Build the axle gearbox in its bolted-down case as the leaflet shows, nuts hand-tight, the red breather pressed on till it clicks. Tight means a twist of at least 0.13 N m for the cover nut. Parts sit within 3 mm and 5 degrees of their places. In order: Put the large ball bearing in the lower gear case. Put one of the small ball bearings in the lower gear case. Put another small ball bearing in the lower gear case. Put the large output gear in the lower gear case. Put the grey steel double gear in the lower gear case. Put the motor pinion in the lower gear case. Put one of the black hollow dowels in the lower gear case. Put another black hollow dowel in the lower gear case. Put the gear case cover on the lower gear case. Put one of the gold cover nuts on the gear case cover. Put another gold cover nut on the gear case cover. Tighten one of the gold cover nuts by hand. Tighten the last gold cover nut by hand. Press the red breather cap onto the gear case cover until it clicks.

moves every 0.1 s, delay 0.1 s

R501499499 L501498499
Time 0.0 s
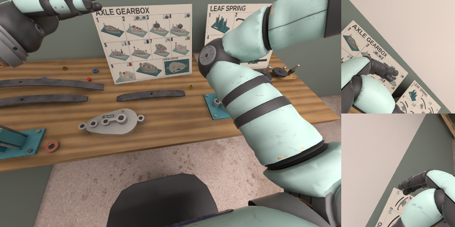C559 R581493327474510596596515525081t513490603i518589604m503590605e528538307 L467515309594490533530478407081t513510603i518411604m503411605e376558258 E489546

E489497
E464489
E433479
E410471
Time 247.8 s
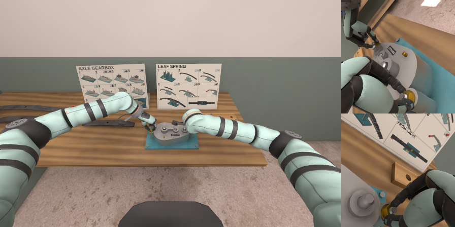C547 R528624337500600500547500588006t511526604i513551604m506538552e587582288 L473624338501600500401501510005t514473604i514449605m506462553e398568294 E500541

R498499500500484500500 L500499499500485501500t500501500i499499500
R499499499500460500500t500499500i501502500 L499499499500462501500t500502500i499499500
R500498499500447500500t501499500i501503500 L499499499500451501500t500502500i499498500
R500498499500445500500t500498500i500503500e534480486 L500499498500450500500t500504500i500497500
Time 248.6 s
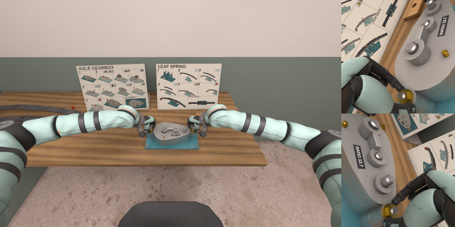C547 R528624337502600500425501566011t510522604i514554604m506538553e605569281 L473624338500600498457499410013t514478604i513443605m506462553e394568291 E500541

R499497500500446501500i500501501 L500497500502462500500i500501500
R499498500499445501500 L500497500502483500500i500500501m500501504
R499498499499443501500m500500502 Lm500500505
R498498498499443500500i499501500m500500503 Lt499500500i500499500m500500505
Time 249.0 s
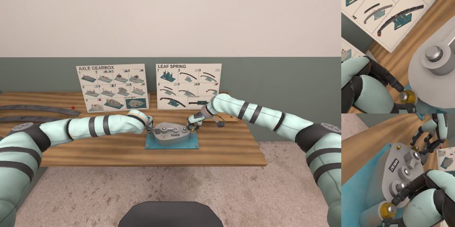C547 R528624338500600500401501489013t511521604i514555605m506537556e596570288 L473624338501600500489501401013t514479604i513443605m506463556e398571293 E500541

R498498498500458500500m500500503 Lm500500502
R499498498500481500500t501500500i499501500m500500503 Lm499500502
Ri500501500m500499503
R501498498i500501500m500499503 Lm500500502
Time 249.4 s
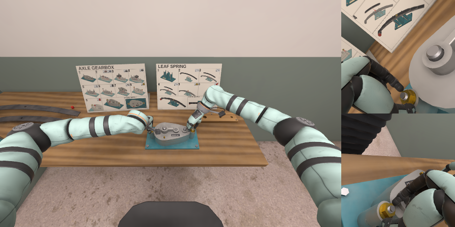C547 R528624337500600500412500452013t512521604i513557605m506537559e589570292 L473624338501600501489501401013t513479604i513442605m505463560e399571293 E500541

Rm500500502
Rm500500502 Lm500500502
R500499499500497500500i500501500 L500499499500496500500t500501500
R500499499500483500500 L500499499499483500500
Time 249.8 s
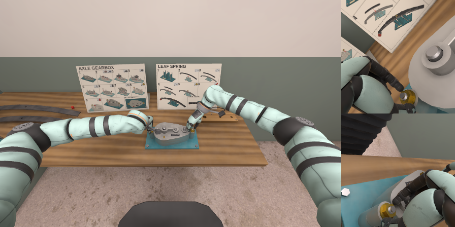C547 R528624337500600500413500451013t512521604i513557605m506536562e588570293 L473624338501600501492501400014t513479604i513442605m505463561e399571293 E500541

R500499499500470500500 L500499499499470500500m500501501
R500499499500464499500 L500499499500464500500e527505513
R499498498500467499500 L500498499501467501500
R499498498500480499500 L500498499501480501500
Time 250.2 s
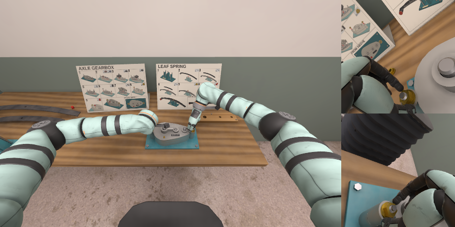C547 R527624337500600500445500416014t512521604i513558605m506536562e576569298 L473624338501600500539500408014t513480604i513442605m505464562e409573297 E500541

R500498498
hold
L500498498
hold
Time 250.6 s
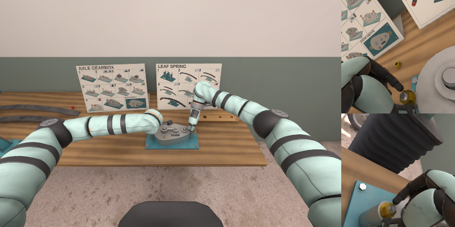C547 R527624337500600500450500413014t512521604i513558605m506536562e574568299 L473624338501600501544501410014t513480604i513442605m505464562e411573298 E500541

Li500499500
Rt501504500i500496500 Lt500495500i500504500
Li500504500
Rt500504500i499496500
Rt500503500i500496500 Lt500496500i500504500
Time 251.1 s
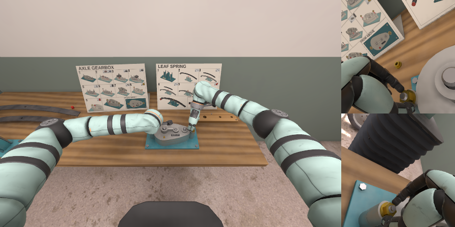C547 R527624337501600500450500413008t513524604i513555605m506536562e574568298 L473624338500600501544500410008t513476604i513445605m505464562e411573298 E500541

Rt500503500i500496500 Lt500501500i500504500
Rt500499500 Li500504500
Rt501513496i502486495m500501499 Lt500499500i500501500
Rt503526489i505474488m500500497 Lt501484495i502514495m500500498
Rt504534483i507467481 Lt503471488i505526487m500500497
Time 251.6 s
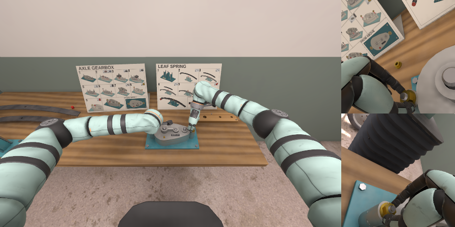C547 R527624337501600500450500413004t512527604i513551605m506537561e574568298 L473624338500600501544500410005t513474604i513449605m505464562e411573298 E500541

Rt505532483i507469481m500500497 Lt505465482i507532481
Rt506533483i507468481m500500497 Lt504466482m500500497
hold
Rt506514492m500500497 Lt504466482m500500497
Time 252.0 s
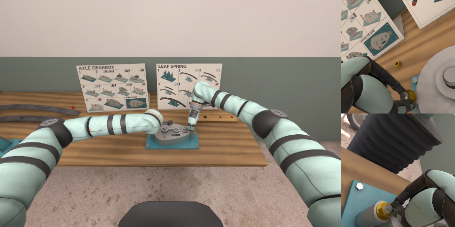C547 R527624337500600500450500413000t510547596i514544603m506537558e575568299 L473624338501600501544501410003t514473604i513450605m505464558e412573298 E500541

Ri506474483
Rt507513493m500500498
Ri506473483m500500498 Lm500500497
Rm500500498
Rt508513492m500500498
Rt508512493i506474484m500500498
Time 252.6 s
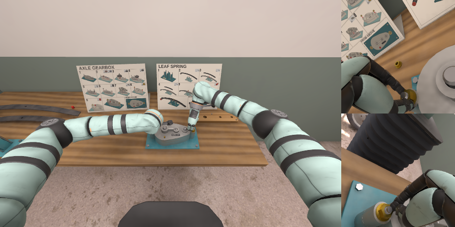C546 R527624337500600500450500413000t508547597i514544603m505538556e575568299 L473624338501600501544501410003t514473604i513450605m505464554e412573298 E500541

R502499499500500500500t506505497i504481490m500500498 Lm500499499
Rt505498501i503488496m500500498
Rt505491503i502497500m500500498
Rt504486505i499503502m500500498
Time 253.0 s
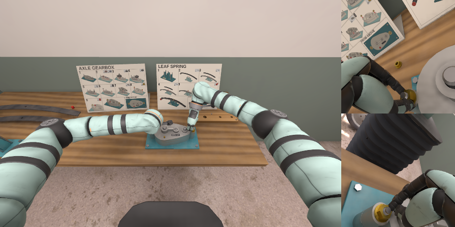C546 R526624336500600500450500413000t511544598i520544605m505539554e574569299 L473624338501600501544501410004t514473604i513450605m506463553e411573298 E500541

Rt501488504m500499499
Rm500499501 Lt502474488i505524487
R503500500t502488505i498502500m500499503 L502498499t501490497i502509497
R503499500t502484505i498508500m500498506 Lt500501500i500499500
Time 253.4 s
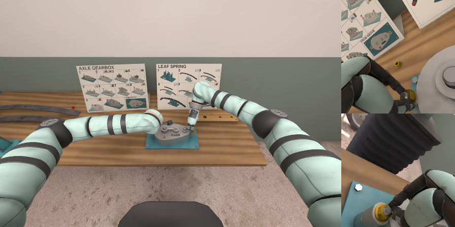C546 R526623336500600500450500413000t509540599i515547606m505538554e574568299 L473624338500600501544501410004t513473604i513449605m506463553e411573298 E500541

Rt503480505i498512500m500499507 L501497499i500499500
R503500499t504481505m500499506 Lt500502500i499499500
R503500499t506482504m500500504 L501497500t500502500i500499500
R502499499t506488502 L501496499t500506500i500495500m500500501
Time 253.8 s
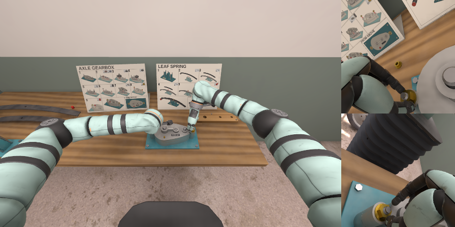C547 R526623336500600500451500413014t512520605i513558606m506536561e574568299 L473623338500600501544500410008t513476604i513447605m506463553e411573298 E500541

Rt502497500 Lt500506500i500494500m500501504
Rt499502500 Lt500504500i500496500m500501503
Rt498504500 Lt500501500m500500505
Lt500499500m500500505
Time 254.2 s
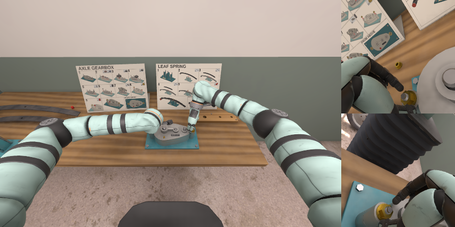C547 R526623336500600500450500413017t513518605i513559606m506536562e574568299 L473623338500600501544501410016t513481604i513442605m506464557e411573298 E500541

Lm500500505
Lm500500502
R500498498 Lm500500502
hold
R500498498
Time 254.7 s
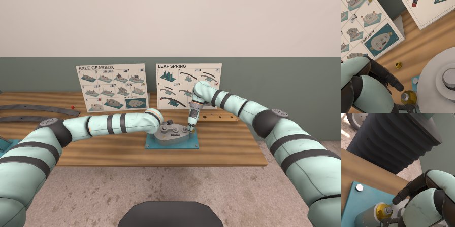C547 R526623336500600500450500413015t513520605i513559606m506536562e574568299 L473623338500600501544500410015t513480604i513442605m506464562e411573298 E500541

hold
hold
R504500500500522500500t500504500i499496500 L501500500500506500500t500498500i500502500
R508501502501541500500t500506500i499493500 L502501500500510501500t500496500i500504500
R507500501501531501500t500506500i500493500 Lt500496500
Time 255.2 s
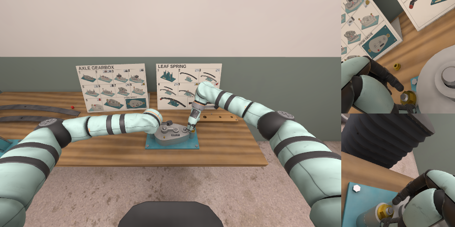C547 R528624337501600500427501432011t513522605i513556606m506536562e583570295 L474624338500600501537501407012t513478604i513444605m506464562e410573297 E500541

R504499499500514501500t500506499i501494499 L502498498500499500500t500496500i500504500
R501499499500507500500i501494498 L500498499500496500500t500496500i500504500
R500499500500505500500t501508497i502488496m500500498 L499499499500495500500t499497500i499500500
R500499500500505500500t501514495i503482493m500500497 L499499499500495500500t499496500
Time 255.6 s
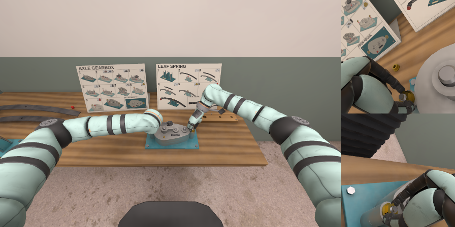C547 R529624337500600500417500444005t513527604i513553606m506536562e587570293 L474624338500600501540501409007t513474604i513447605m506464562e411573298 E500541

R501498499500508500500t502518493i504479491 L500499499500499500500t500497499i501505499
R501499499500524500500m500500497 L501499499499517500500t501489496i502513496m500500498
R501499500501542500500i502479492m500500497 L500499499499536500500t501482493i503519493m500500497
R502499499501551500500e536496479 L500498499500545499500t501481493i503519493
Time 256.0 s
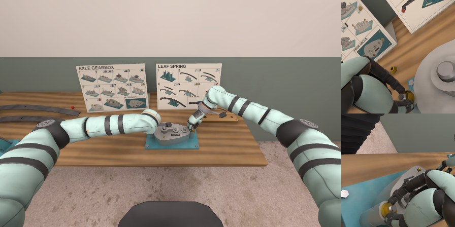C547 R528624337501600500402501478001t510529603i522550605m506536558e595571288 L474624338499600499517499401004t514473604i513449605m506464561e405573296 E500541

R502499499501552500500t507516494i495481492m500500497 L501498499501547499500m500500497
R502499499500552501500t509516494i493481491 L501498499501547499500m500500497e474485488
R502499499500552501500t511516494m500500497 L501498499500544499500
R502500499500551500500e507501494 L501498500500528499500i504519492m500500497
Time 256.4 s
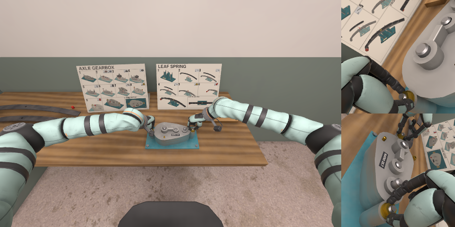C546 R529624338501600499416501554003t511528604i517551606m506536555e606566282 L474624339499600500450499413004t515472604i513448605m506463558e394568291 E500541

R502500500501548500500t509517494i499481492m500501498
R502499500502531501500t506517494i500483493
Rt503516494i502484494m500501499 Lt498482493i498516493m500500498
Rt500516494
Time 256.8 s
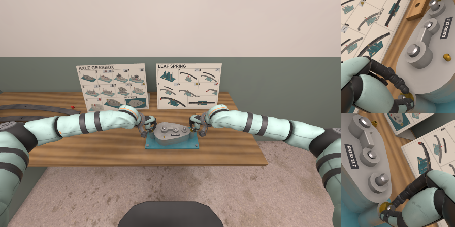C546 R529624338500600500449500586004t519528604i513551605m506537553e605569281 L474624338500600500443500418001t514472604i518453604m506463555e393567291 E500541

Rt499517493i503483493
R499499500500501500500t499513495i502486495 Lt501486495i501510496
R499499500500502500500t499504499i500495499 L496498502501502500500t500495499i501503499
R499499500500500499500t500499500i500501500 L496498502501501500500t500501500i502499500m500500501
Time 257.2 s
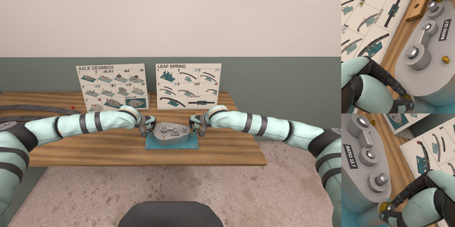C546 R529624338499600500450499587005t518527604i514552606m506538553e605569281 L474624338500600500441500419002t514472604i514452604m506463554e392567291 E500541

R499499499500481499500t500499500 L497498502500487501500t499501500i501499500
R500500499499459499500t501499500i500502500 L497499501500472501500t499502500i501499500
R500499499500451500500t500498500i500502500 L498499500500465500500t499502500i500499500
R500498500500449501500t499495500i500504499m500500502 L499499499500466500500t499503500i500498500
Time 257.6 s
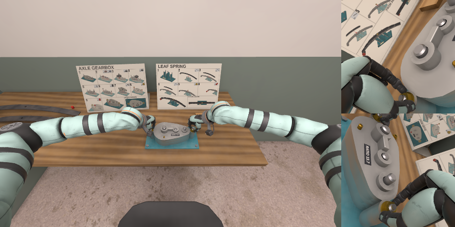C547 R529624337501600500415501553008t519526604i513556606m506538553e605565282 L474624339500600500472500404007t514476605i516448605m506463555e396570292 E500541

R498498499500449501500t496495500m500499505 L499498498501479500500t499503499i500498499
R497498498500448501500m500498506
R498498497500448500500t496499500m500499506 Lt500501500i500499500
R499497498500452500500m500500505 L500499499i499498501m500500504
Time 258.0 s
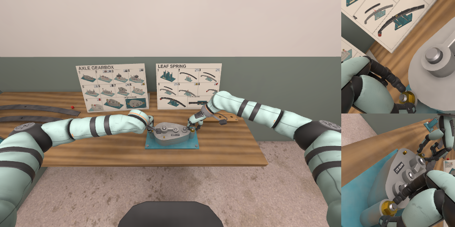C547 R529624337500600500403500478013t515521604i513558605m506536559e595568289 L474623338500600500490500400011t514479604i516447604m506463555e399571293 E500541

R499498499500470500500t498500500i500499500 Lt499500501i498497501m500500505
Li498497501m500500505
R500498498500498499500 Lm500500504
hold
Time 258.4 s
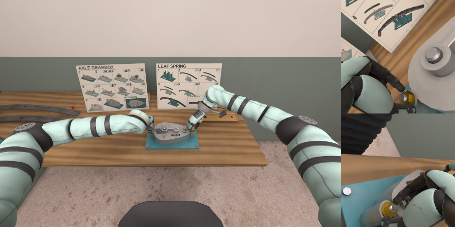C547 R529624337500600500412500452013t513521604i513558605m506536562e590569292 L474624338500600500490500401012t513479605i514443605m506464561e400571293 E500541

Li499499500
R500499499500504500500t500502500i500499500 Lt500496500i499503500
R500499500500520500500t500504500i500497500 L499499499500502500500t500494500i500505500
R500499500500536500500 L500499499500505500500t500494500i500506500
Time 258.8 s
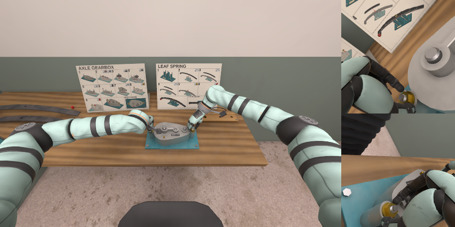C547 R529624337500600500407500464011t513523604i513557605m506536562e592569290 L474624338500600500489500401009t513476605i513445606m506464562e399571293 E500541

R501499499500544500500t500503500i500497500 Li501506500
R501498498500542500500t500503500i500497500 Lt500500499i500506500
R500498498501526501500t499503500i500496500 Lt501491498i501508498
R500498499501509501500i500501500 Lt502478492i503521491m500500498
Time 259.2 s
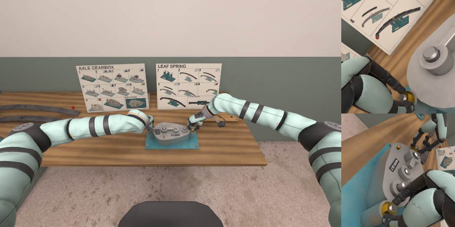C547 R528624337500600500402500518006t513526604i513554605m506536562e602567285 L474624339500600501486501401006t513475605i513449606m506464562e399571293 E500541

Rt500503500 Lt504466484i507531482m500500497
Rt501511497i502487496m500500499 Lt505463480i504533478
Rt502524490i504474489m500500498 Lt506467482i498526483m500500497
Rt504531483i507465481m500500497 L495498501500500501500t508465481i503531479
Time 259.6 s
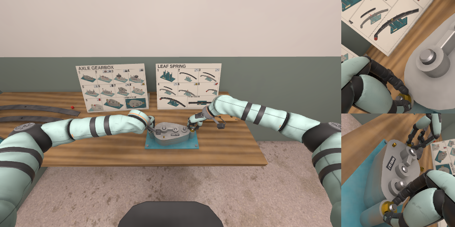C547 R528624337500600500402500519002t513531604i513555605m506536561e601567284 L474624338501600500485500401001t512471604i515452605m506464559e398571293 E500541

R498499499500500500500 Lt505466481i505532479m500500497
R498499499500503500500i506465481m500500497 L496498500500503500500t502467482
R500499499500517499500t504530483 L497499499500517500500t498470483m500500497
R500499499500532499500m500500497 L496500497499533501500t498481488i506528481
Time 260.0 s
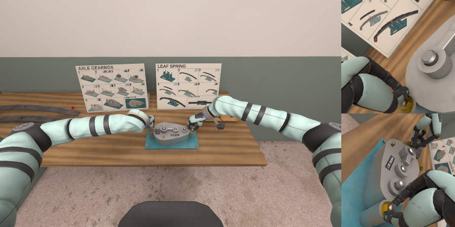C547 R528624337500600500405500530002t514530604i513553605m506536558e603566283 L474624339500600500474500403000t520456599i514456603m506463556e397570292 E500541

R500499499500536499500i507467481 L495499496500541501500i506528482m500500498
R500499499500535500500 L495499496500543500500t497487491m500499498
R500499499500535500500m500500498 L495499497499543500500t496487491
R500499500500535499500 L495499498500542500500
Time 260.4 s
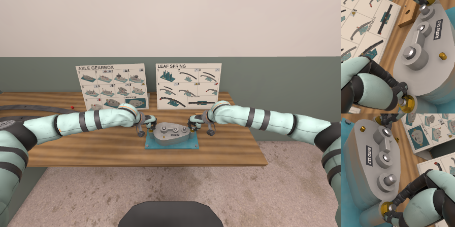C547 R528624337500600499433500574002t511530604i513553605m506536555e605564282 L474624338499600500422499438000t522451597i514455604m506463553e392564291 E500541

R500499501501535499500 L495499498500538499500i507530481
R501498501502533500500t508531482i506468482m500501498 L496499498500536499500
R502498501501521500500 L496499497500535500500t495489494i506528483m500499499
Rt511532482i506470483 L497499497500535500500t494496497i504522489m500500498
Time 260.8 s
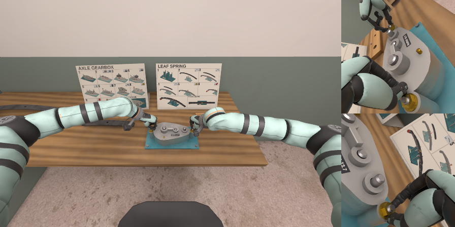C547 R529624338499600500471499596000t511544597i514545603m506537553e602568282 L474624338500600500401500489000t522451597i514456604m506462553e395564293 E500541

Rt506516491 L496499496500535500500t493502500i502514494m500500498
Rt506516491i505476485 L495498495500532500500t493509503i500506499m500499498
Ri505475485 L495498495500520500500t491514505i497500501
R497498494500500500500t508515491i506474484 Lt489506503i495506498m500500503
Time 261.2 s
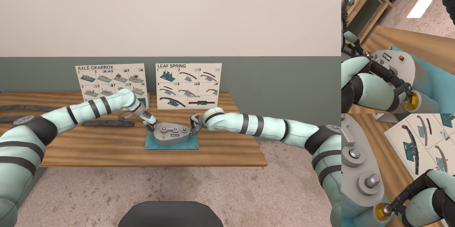C547 R529624338500600501472499596000t508547597i514544603m506538552e602568282 L474623337501600500405501531000t523456598i515454606m506461550e402567296 E500541

Ri506473483 Lt490511505i498499500m499502512
Ri506472482
Rt508514491
Rt508509495i505477487m500501498 Lt491510506i500501499
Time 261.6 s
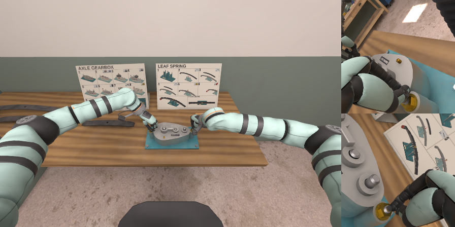C547 R529624338500600501472499596000t508548597i514544603m506538553e602569283 L474623337500600500405500532000t522456599i513452606m505463561e402567296 E500541

Rt506502499i503485493
R499498499500500500500t505495502i502492498 L499499498500500500500t491509505
Rt504488504i501499501m500501498 Lt491508505
Rt504488504i501502502m500499501 Lt493503501i502509497
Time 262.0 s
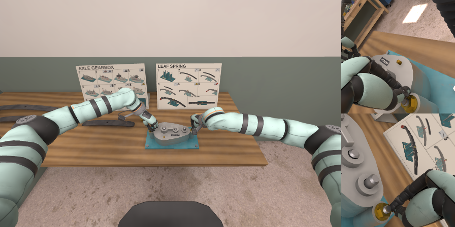C547 R530623339500600501473499596000t508542599i515545605m506539550e603569283 L474623337501600499405501532000t520457601i513452606m505463562e403567297 E500541

Rm500498503 Lt495490494i504523489m500500498
Rm500498505 Lt498479485i508533479m500500497
Rt502495502 Lt498483489i506529483m500500498
R499499498t502490503i499505500m500499505 L498498500t495499497i502511494m500501500
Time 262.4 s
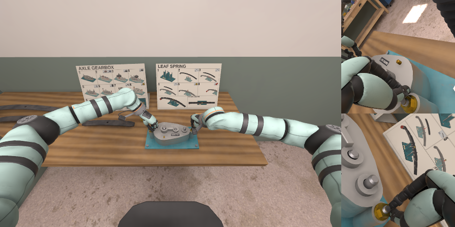C547 R529623339500600501472499596000t510537600i515547606m506537555e602568283 L475623337501600499405501532000t522453599i514457604m505463560e403567297 E500541

Rt502485503i498511500m499500505 Lt492521504i499490501m500500502
R497498498t502485503i498512500m499500505 L497497500t491527505i497483503
Rt503486503i499508500m500500505 Lt492524504m500500502
R499498499i499503499m500500502 L498498500t492522504
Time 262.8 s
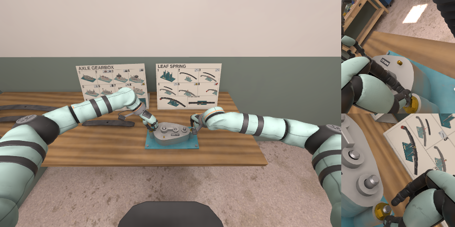C546 R529623339500600501472499596014t512521604i513558606m505537561e603568284 L475622338501600500405501532002t519468601i512444606m505463562e403567297 E500541

R500498500t501498501m500500502 Lt491519503
Rt500501500 Lt494513502
Rt500502500 Lt499501501
Lt502496500
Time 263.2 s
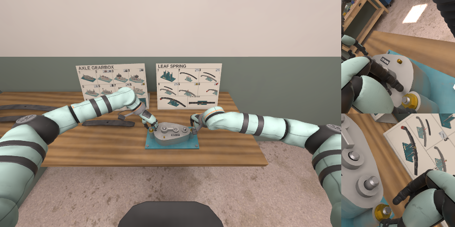C547 R529623338500600501472499596016t513519605i513558605m505537563e603568283 L474623337500600499405501532021t511486604i512441607m505463563e403567296 E500541

Lt502494500
hold
hold
R500499500
